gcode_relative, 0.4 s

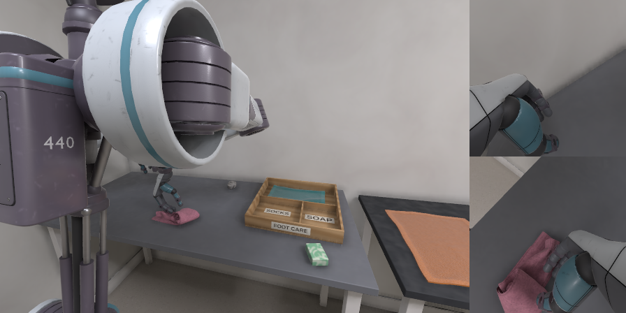R 486 189 50, 3 -60 -80, -4 80 -60, 42, tips 21 27 153, 30 89 155, 5 89 155. L 702 497 138, 14 0 -99, -99 0 -14, 38, tips 22 -29 153, 30 -87 155, 6 -87 154. Base. Camera -280 -378 558, 91 31 -29, 31 -95 -4

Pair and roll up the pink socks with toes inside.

T1 G91 G1 X2.9 Y-3.0 Z41.2 A14.4 B0.0 C-0.4 S41.1
T1 M100 (thumb) 0.1 1.0 0.0
T2 G91 G1 X0.0 Y0.0 Z0.0 A0.0 B0.0 C0.0 S37.6
